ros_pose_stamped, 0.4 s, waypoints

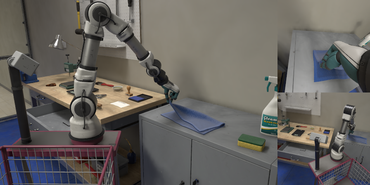R 491 -529 257, 24 10 -96, 16 -99 -7, 0, tips 15 37 125, 17 53 126, 6 45 63, -10 43 56. Camera -821 -439 684, 96 6 -28, 6 -100 -3
pose: {position: {x: 0.4908, y: -0.5285, z: 0.2570}, orientation: {x: -0.988, y: -0.074, z: -0.127, w: 0.043}}
gripper: {position: 0.0000}
thumb: {thumb_x: 0.0145, thumb_y: 0.0374, thumb_z: 0.1254}
index: {index_x: 0.0165, index_y: 0.0531, index_z: 0.1261}
middle: {middle_x: 0.0064, middle_y: 0.0451, middle_z: 0.0629}
ring: {ring_x: -0.0101, ring_y: 0.0430, ring_z: 0.0557}

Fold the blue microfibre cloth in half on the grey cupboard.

pose: {position: {x: 0.4908, y: -0.5249, z: 0.2530}, orientation: {x: -0.988, y: -0.074, z: -0.127, w: 0.044}}
thumb: {thumb_x: 0.0182, thumb_y: 0.0701, thumb_z: 0.1105}
index: {index_x: 0.0224, index_y: 0.0222, index_z: 0.1104}
middle: {middle_x: 0.0064, middle_y: 0.0451, middle_z: 0.0627}
ring: {ring_x: -0.0101, ring_y: 0.0430, ring_z: 0.0556}
